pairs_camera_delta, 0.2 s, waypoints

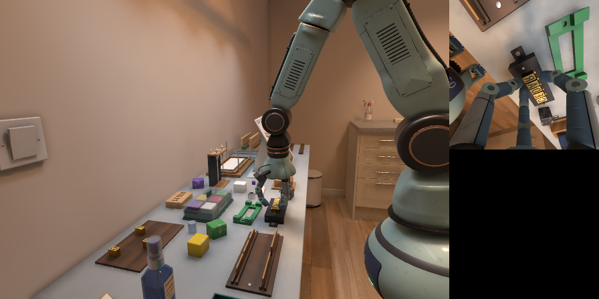R 163 159 755, 8 96 28, -24 -25 94, 25, tips 0 -12 146, 34 20 146, -10 6 147. Base. Camera 369, -4 -98 -20

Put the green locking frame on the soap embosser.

position x=-17 y=-13 z=+4 rotation rx=-2.1 ry=-11.6 rz=-2.8 grip=-1 thumb thumb_x=+0 thumb_y=+0 thumb_z=+0 index index_x=+1 index_y=+0 index_z=+0 middle middle_x=+0 middle_y=+0 middle_z=+0 | base forward=-1 left=+0 turn_left=+0.0
